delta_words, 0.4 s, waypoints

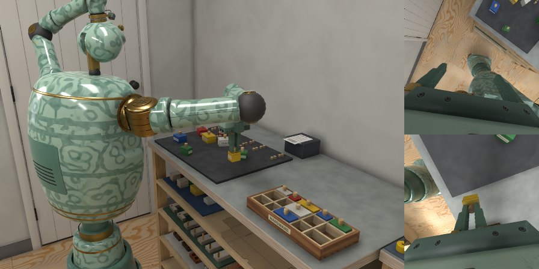R 120 539 1316, 1 100 0, 90 -1 43, 13. L -404 195 1528, 6 100 7, 78 -1 -63, 110. Base. Camera 680, 0 34 94, 100 1 0

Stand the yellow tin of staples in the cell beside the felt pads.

R right 76 near 124 tipnear 1 ccw 2 close 13 L right 0 tipaway 0 B500500500
